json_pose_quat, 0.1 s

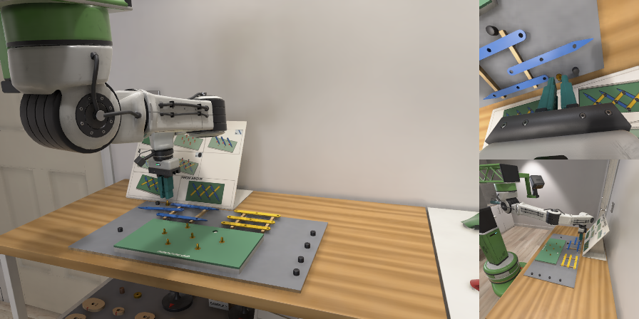R 872 262 48, 0 0 -100, 10 100 0, 13. Base. Camera -76 -484 461, 87 43 -25, 44 -90 -4
{"arm": {"position": [0.872, 0.262, 0.048], "rotation": [0.001, 0.049, 0.999, -0.001], "gripper": 0.013}, "base": [0.000, 0.000, 0.000]}

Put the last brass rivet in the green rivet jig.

{"arm": {"position": [0.872, 0.262, 0.043]}}
